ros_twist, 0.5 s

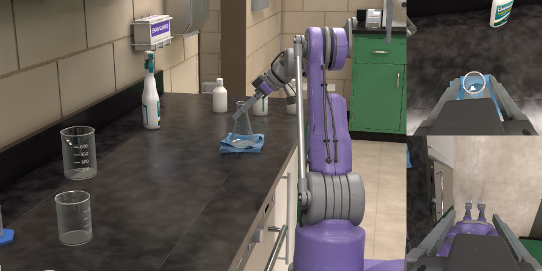R 348 40 370, 0 0 -100, 0 -100 0, 80. L 523 515 106, 0 70 -71, 100 0 0, 62. Camera -1242 85 578, 91 28 -29, 29 -96 -2

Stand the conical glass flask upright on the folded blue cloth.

right_twist: {linear: {x: 0.000, y: 0.000, z: 0.000}, angular: {x: 0.00, y: 0.00, z: 0.00}}
right_gripper: {position: 0.080}
left_twist: {linear: {x: -0.001, y: 0.004, z: 0.000}, angular: {x: 0.00, y: 0.00, z: 0.00}}
left_gripper: {position: 0.022}
